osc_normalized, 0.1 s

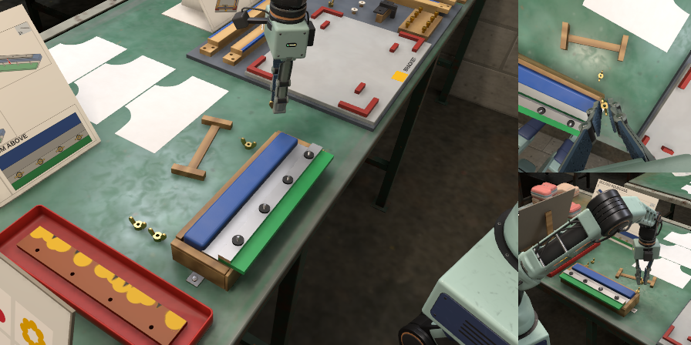R 565 0 944, 0 0 -100, 86 -51 0, 15. Base. Camera 12 571 1520, 51 -49 -70, -65 -75 5

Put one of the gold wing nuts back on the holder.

[-0.090, 0.012, 0.001, 0.002, -0.001, 0.297, 1.00, 0.000, 0.000, 0.000]
